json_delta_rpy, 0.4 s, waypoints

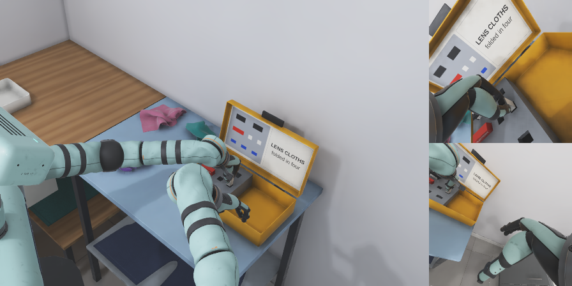R 515 -58 1083, 0 0 -100, 100 0 0, 81, tips 13 -10 103, 18 89 104, 3 90 105. L 701 231 887, 0 1 -100, -91 -40 -1, 4, tips 13 -28 104, 13 -51 105, 5 -38 53. Base. Camera 159 -637 1910, 36 66 -65, 90 -44 6

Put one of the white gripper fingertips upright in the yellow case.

{"right": {"position": {"x": -0.1, "y": 0.1, "z": 0.1}, "rotation": {"roll": 0.0, "pitch": -0.1, "yaw": 0.0}}, "left": {"position": {"x": 0.3, "y": 0.0, "z": -6.6}, "rotation": {"roll": 0.6, "pitch": -0.3, "yaw": 0.0}, "grip": 0.00, "thumb": {"thumb_x": 2.1, "thumb_y": -14.9, "thumb_z": -5.3}, "index": {"index_x": 2.7, "index_y": 15.7, "index_z": -5.8}, "middle": {"middle_x": 0.0, "middle_y": 0.0, "middle_z": -0.1}}}
